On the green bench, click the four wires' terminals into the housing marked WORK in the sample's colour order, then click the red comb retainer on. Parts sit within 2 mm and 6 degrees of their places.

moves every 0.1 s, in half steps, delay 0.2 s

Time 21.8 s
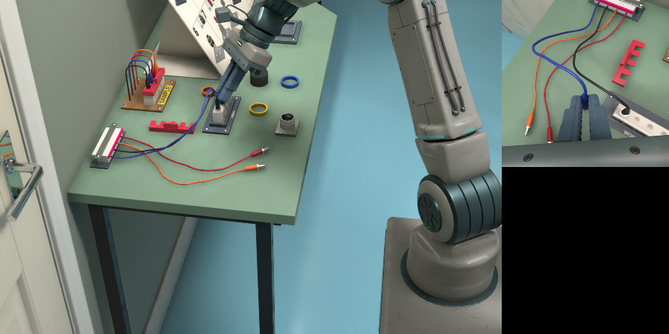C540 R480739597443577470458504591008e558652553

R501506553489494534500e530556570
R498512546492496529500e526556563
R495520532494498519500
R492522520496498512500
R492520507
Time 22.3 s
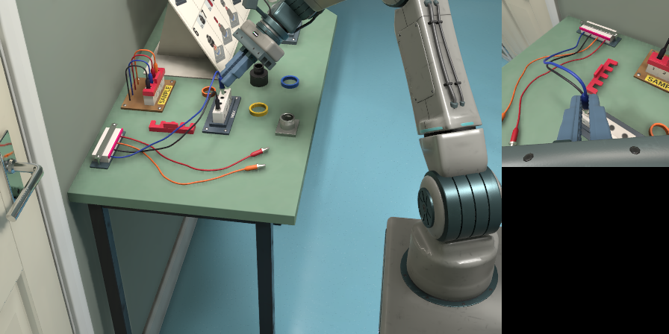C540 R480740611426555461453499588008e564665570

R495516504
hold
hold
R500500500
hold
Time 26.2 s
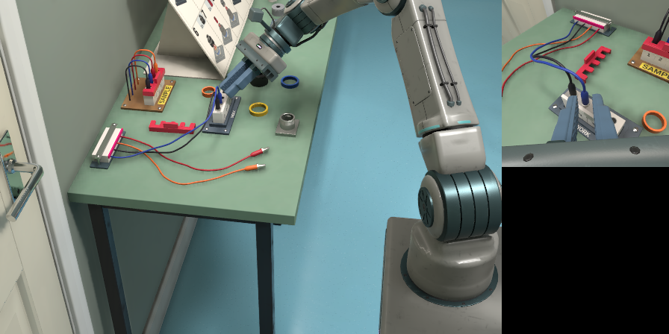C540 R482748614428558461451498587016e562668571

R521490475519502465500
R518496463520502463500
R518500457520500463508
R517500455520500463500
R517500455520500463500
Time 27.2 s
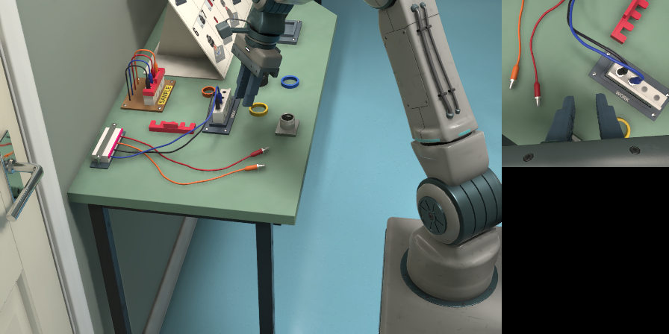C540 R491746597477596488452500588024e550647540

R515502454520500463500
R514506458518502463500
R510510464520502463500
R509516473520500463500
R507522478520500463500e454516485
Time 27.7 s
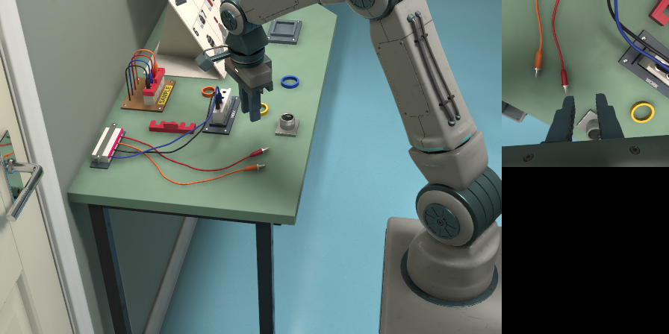C540 R495746586508600505453500588024e542644528

R506528483518500463500
R505530485519500465500
R501528487518500468500
R502524489515502471500
R502518493511502479500
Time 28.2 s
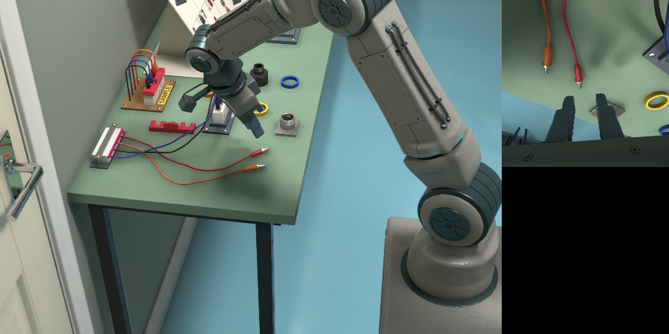C540 R497752581539590521453500588024e529650524

R500512496508500486500
hold
R501502497501500497500
hold
hold
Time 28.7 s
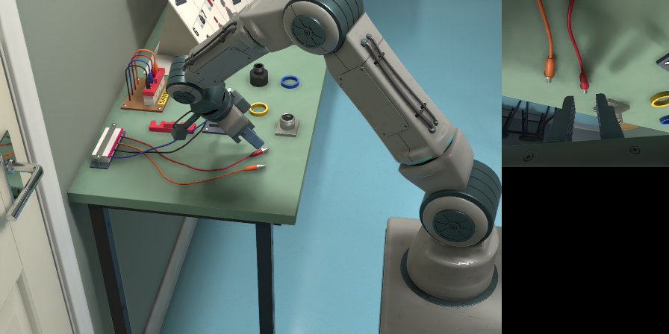C540 R497756580550582527453500588024e523654523

hold
R500504500
R500510500
R500520500
R500526500498498501500
R500528500
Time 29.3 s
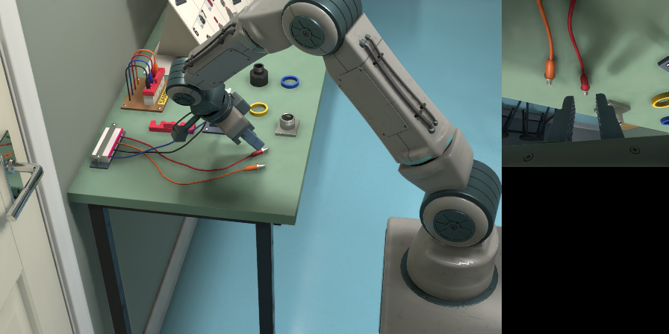C540 R497757579551582527453500588024e522655523

R500526500
R500518500
R498510501
hold
hold
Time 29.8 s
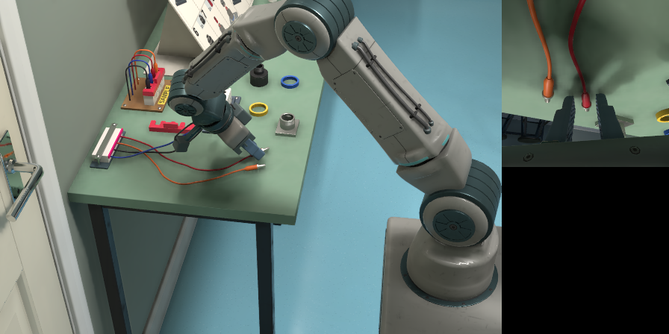C540 R497763579550582527453500588024e520657524

R500500500499500498476
hold
R500500500500500500500
hold
hold
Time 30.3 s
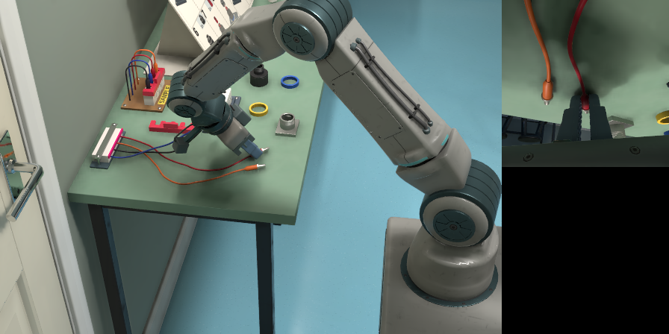C540 R497763580551582527453501588008e520657524

hold
R500498500499500503500
R500492500496500508500
R500484500491500516500
R503478501487500522500
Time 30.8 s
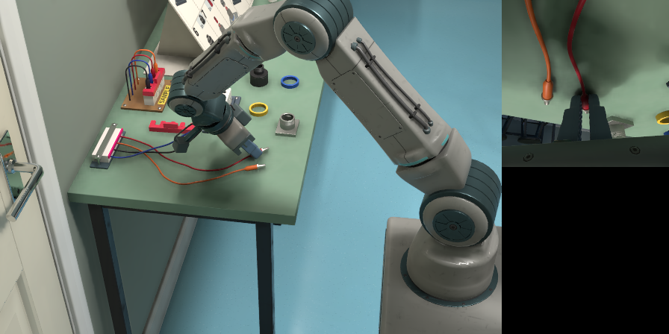C540 R497763580549583526453500588008e521656524

R501472502485500527500
R499468503482502532500
R496466508481502535500
R495466515481500535500
R489468523481500535500
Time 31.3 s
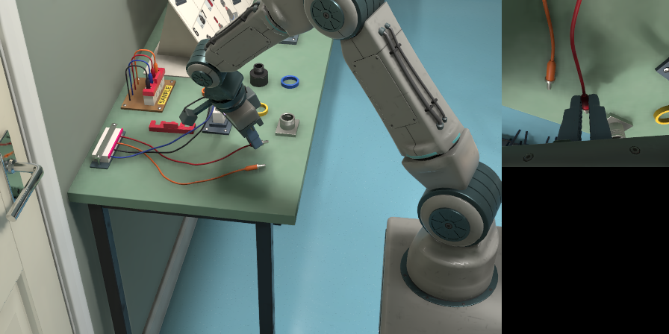C540 R497756580527595514453501588008e535648527

R485468529481500535500
R484468532479500536500
R483468534481500535500
R484468536481500535500
R484470536481500535500
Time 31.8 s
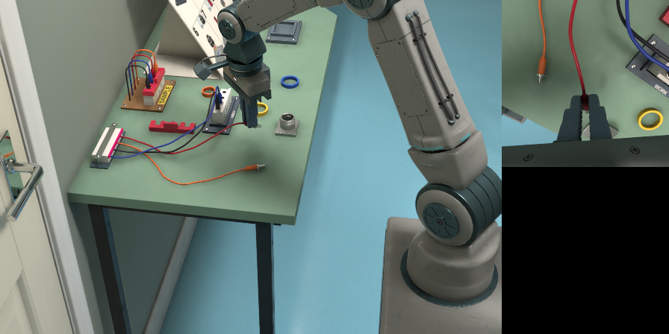C540 R493748587497600498452501588008e546645533

R484470536481500535500
R484474536481500535500
R484478538479500536500
R483484540479500536500
R484490542481502535500e528530562
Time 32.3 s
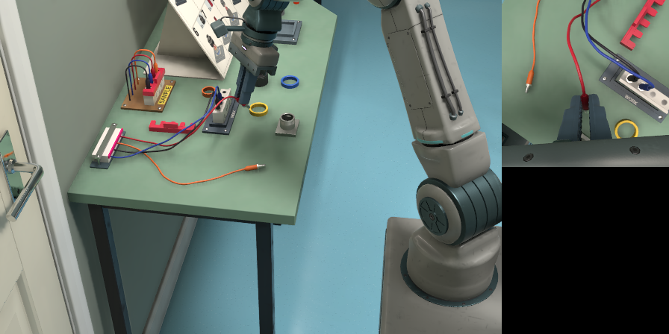C540 R489741596468593481452501588008e553647543

R482494543481502535500
R483496545482500537500
R483498545482500537500
R483498545481500535500
R484498542480500533500
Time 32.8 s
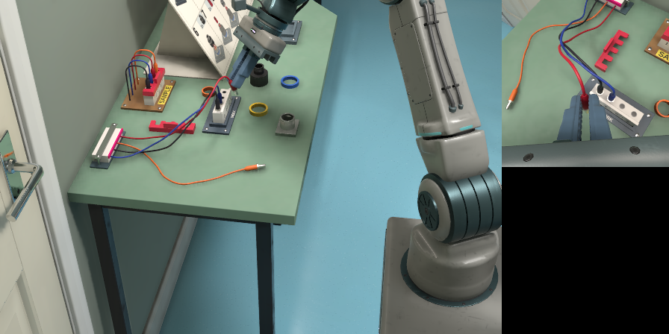C540 R485739608442575468452501588008e559656559

R485506540483500530500
R484514532486502526500
R485520523492502518500
R488522513495500510500
R491520505498500505500
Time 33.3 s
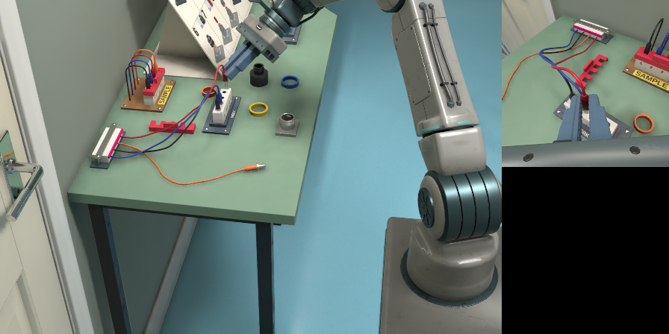C540 R481741617426554459452501588008e562669572

R494516502
hold
hold
R500500500
hold
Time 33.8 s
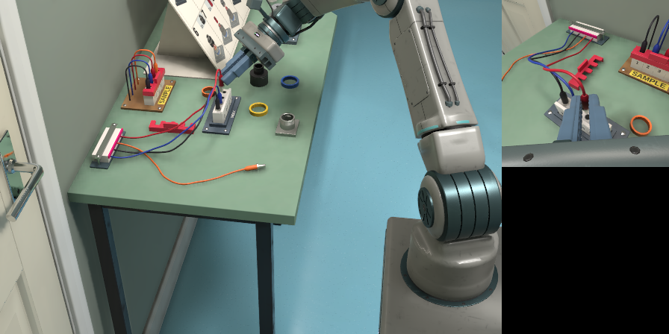C540 R480744618425552459452500588008e562672575

hold
R500502500
R500506500
R500512500
R500516500
R500518500
R500520500
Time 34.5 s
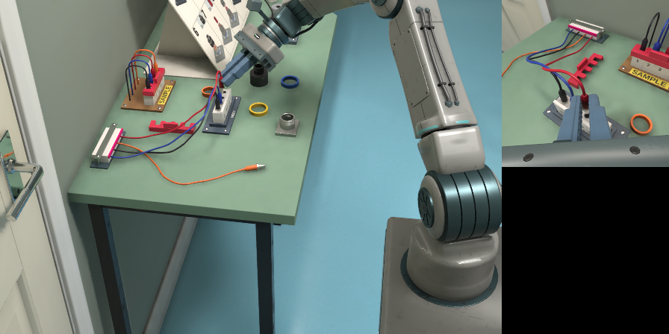C540 R480746618425552459452500588008e562673575

R500520500
R500520500
R500522500
R500522500
R500522500
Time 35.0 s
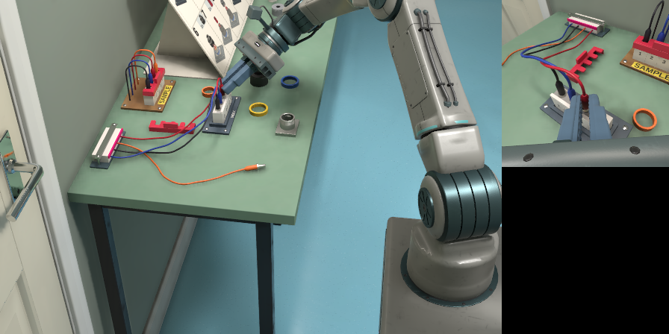C540 R480751618425552459452500588008e562675577

R500520500
hold
R500518500
R500512500
R500504500
R500500500
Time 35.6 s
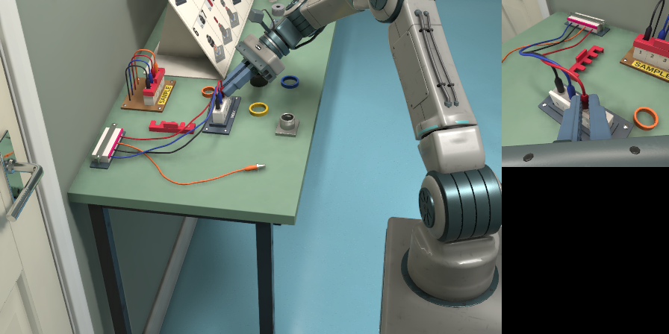C540 R480752618424551459452500588008e562676578

R500498500
R500496500
hold
hold
R500496500500498500510
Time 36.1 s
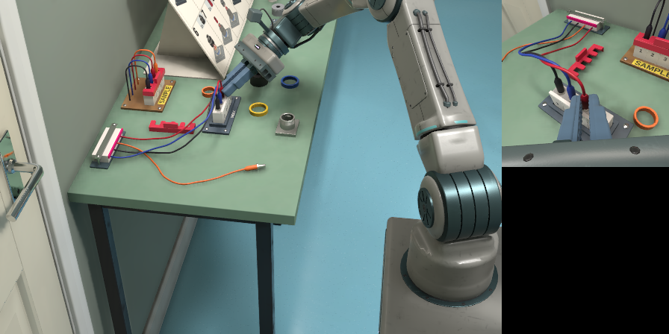C540 R480752618425552459452501588008e561675577

R501496502500498500508
hold
hold
R502500499
R507496502
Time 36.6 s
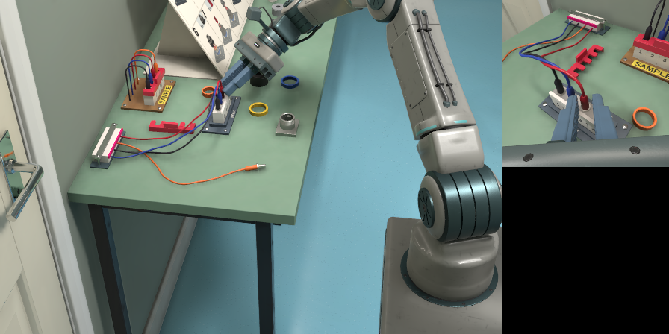C540 R480751618426553458451501587016e561676577

R513488506501502497500
R519482510503502490500
R519478506504504483500
R522478501508504476500
R521484488510506471500
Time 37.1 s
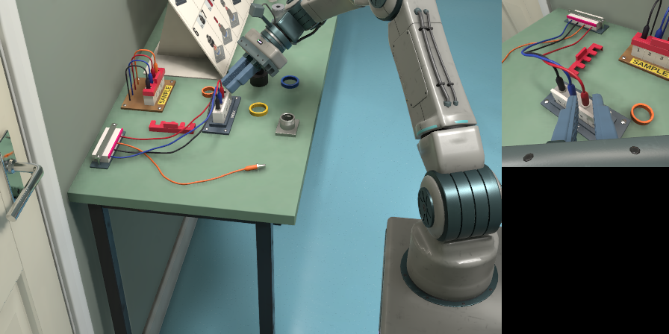C540 R482749619428556460452502588016e561672575

R517488472511506466500
R514496458512506464500
R511498449512506464500
R511500445512506464500
R511500445511506462500
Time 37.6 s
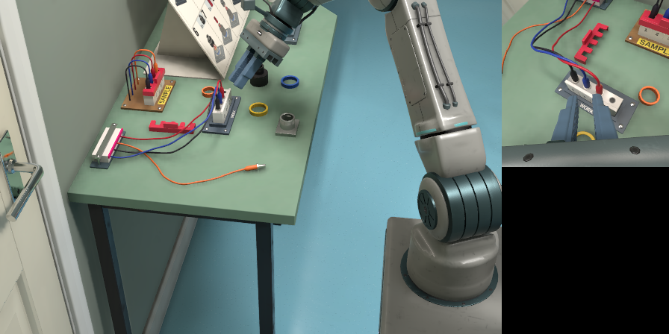C540 R487746613444577469458506590016e556659561

R511500443513506461508
R509500443514506463500
R511500443512506464500
R511500443512506464500
R511500443511506462500
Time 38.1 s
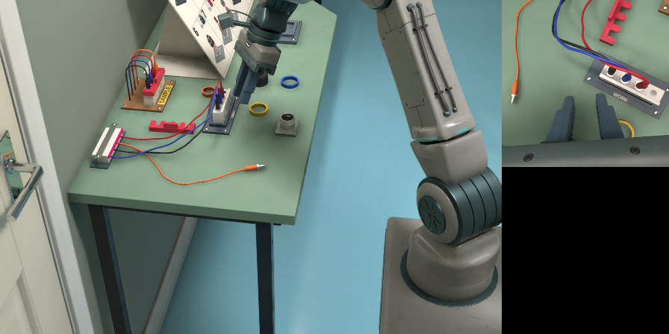C540 R489746599470593481466508594024e549649544

R509498443511506462500
R509498443512506464500
R509500443512506464500
R509502443512508464500
R507506450512508464500e468504471
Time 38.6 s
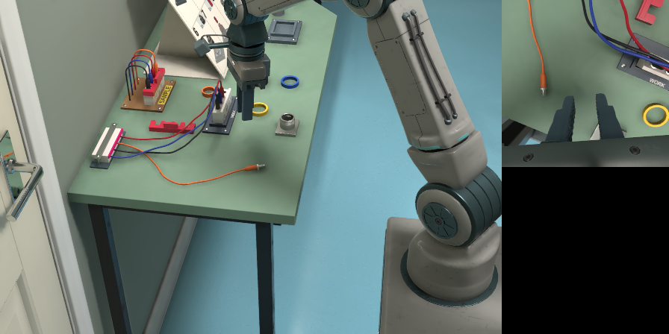C540 R492746585500600492474508596024e543645531

R505512456512506464500e463510480
R506518464513506461500e454518485
R503524469513506461500
R504530475512508464500
R502532478511506466500
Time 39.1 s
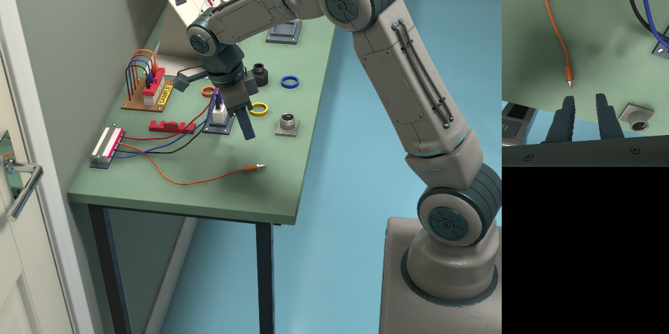C540 R493748573532595501482505598024e532648525

R502530482510506471500
R501522485508504476500
R501516491504502483500
R500508496501502491500
R499504498
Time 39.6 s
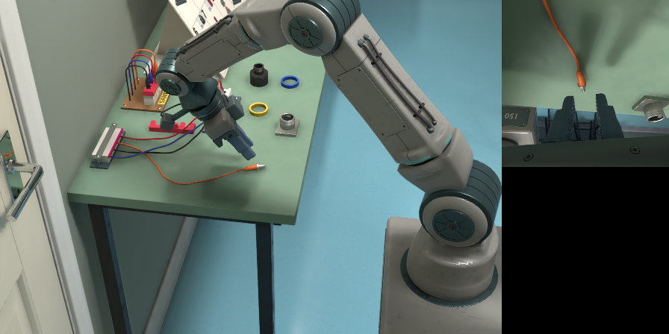C540 R494755569555583507487500599024e520656523

hold
hold
hold
R502504499500498500500
R502510499500496500500
R500520500500494500500
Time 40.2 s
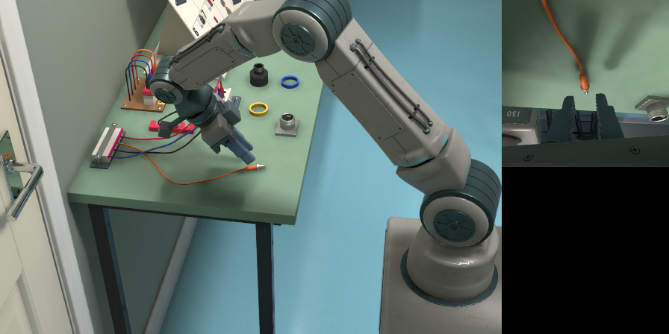C540 R494756568557582506488500599024e519657524

R500526500500494500500
R500528500500494500500
R500524500
R500518500501498502500
R500512500
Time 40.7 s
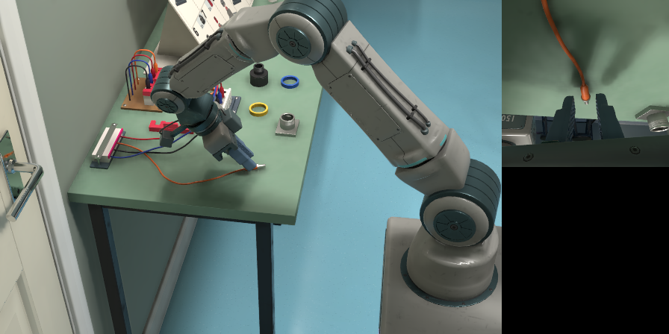C540 R494761568557582509483500599024e517659524

hold
hold
R500500500500500500476
hold
hold
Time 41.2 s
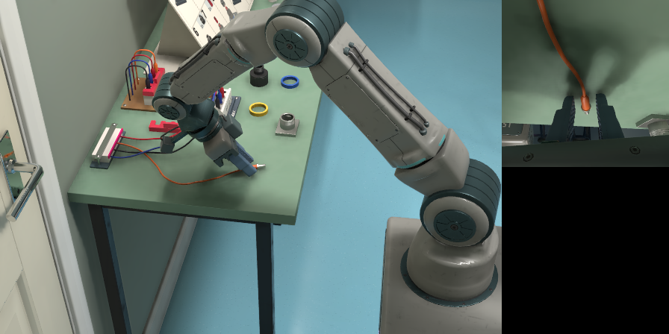C540 R494763568556582510483500599024e517659524

hold
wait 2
R500494500499498503500
R500490500496498508500
R502480499496498517500
R500474500492496524500
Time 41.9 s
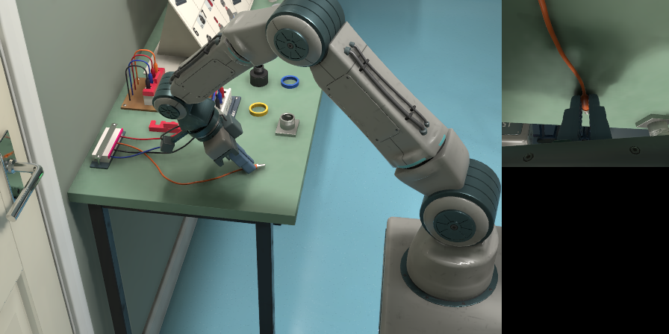C540 R494763568554583509482501598008e518658524

R500466504490494531500
R498462511487494535500
R495462521486496537500
R490464531486494537500
R488466541486494537500
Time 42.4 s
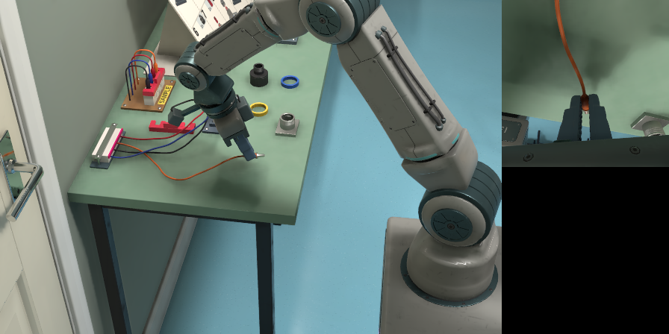C540 R493754570530595503477504597008e533648524

R488466547486494537500
R487468552486494537500
R485468552486494537500
R487470550486494537500
R487470552487494539500
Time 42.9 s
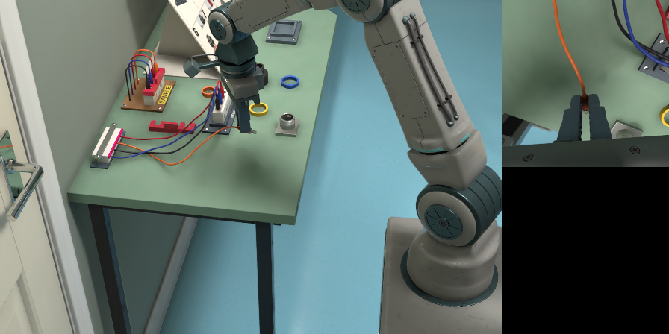C540 R490746582499600492470507595008e544645531

R487474552487494539500
R488478554486494537500
R489484555486494537500
R489488557487494539500e530526563
R489494557487496539500e530532568
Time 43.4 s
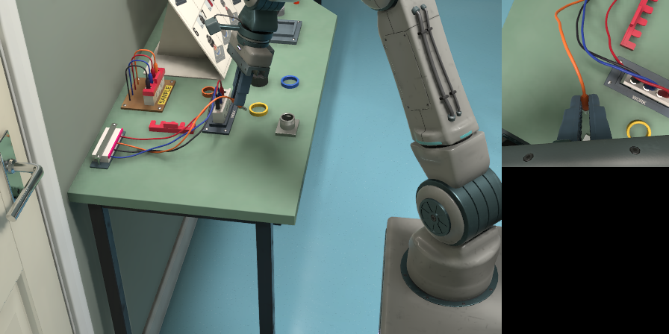C540 R487740595468593480463507593008e551647542

R489496557486496537500e527538571
R487496558486494537500
R488498560487494539500
R490500559487494539500
R489500557486494537500
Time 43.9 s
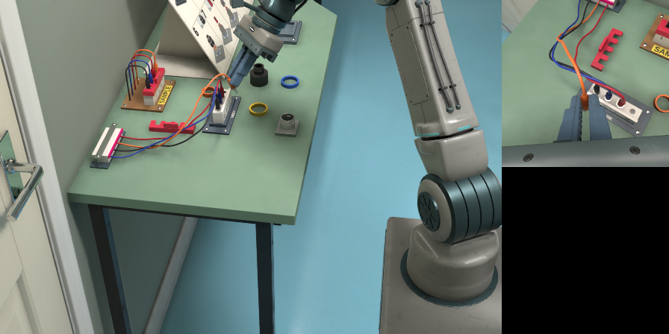C540 R484739610441574468456504590008e558657559

R487504552488496532500
R488512543491498527500
R489520528494498519500
R490524519496498512500
R491520510
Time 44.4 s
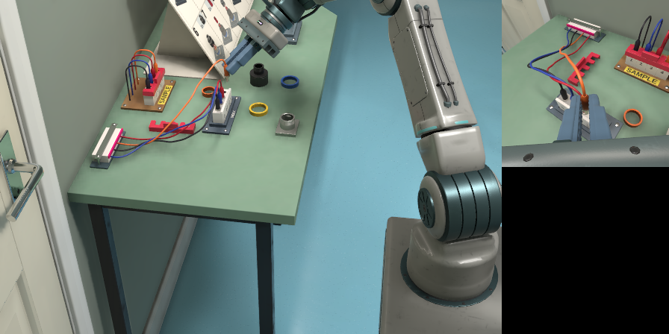C540 R482741622426554460453500588008e561672574

R495516504
hold
R499504498
hold
hold
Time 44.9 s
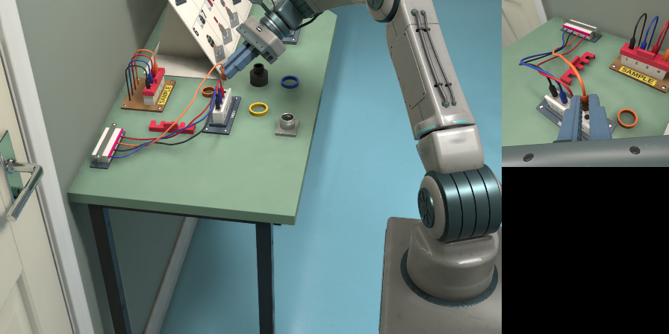C540 R481744623425552459452500588008e561675577

hold
R500502500
R500506500
R500512500499500503500
R499516498
R499518498
R500518500
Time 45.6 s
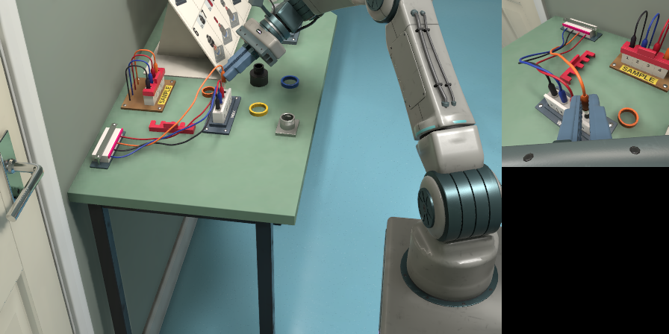C540 R481746623425551459452500588008e561676577

R500520500
R500522500
R500522500
R500522500
R500524500
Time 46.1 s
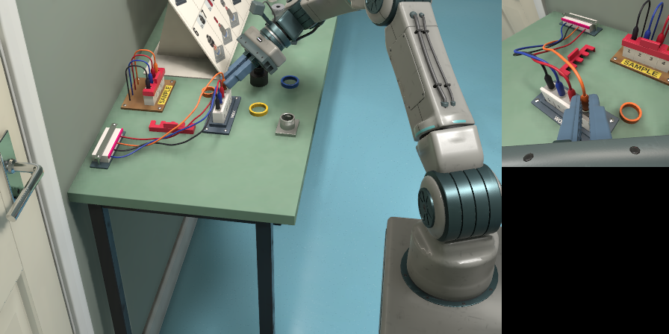C540 R480751623424551459452500588008e561679579

R500520500
hold
R500518500
R500512500
R500504500
R500500500
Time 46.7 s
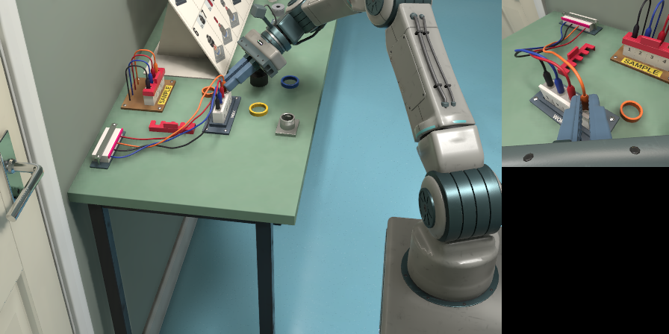C540 R481752623424550459452499588008e561680579

R500496500
hold
hold
R500496500500498500510
R500496500500498500508
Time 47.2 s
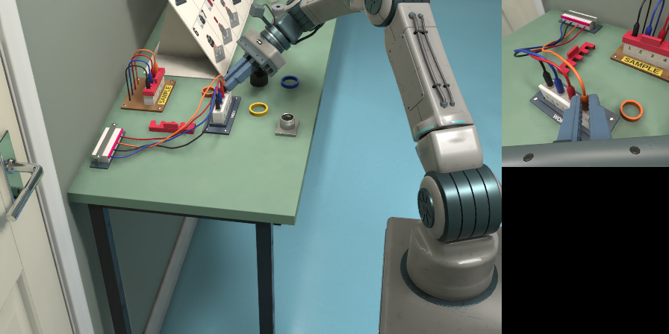C540 R480752623425551459452500588008e560679579

R500500500500500500500
hold
R503498501
R505494502
R511488507500504500500
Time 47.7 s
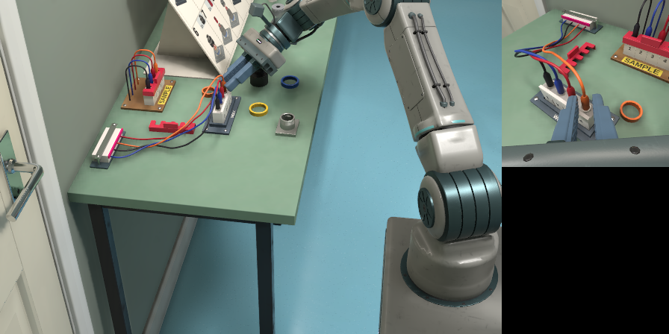C540 R480751623425551459452500588016e560679579

R516484509501510502500
R519480510499518503500
R519476510500526504500
R515472507500534504500
R511468502500538506500
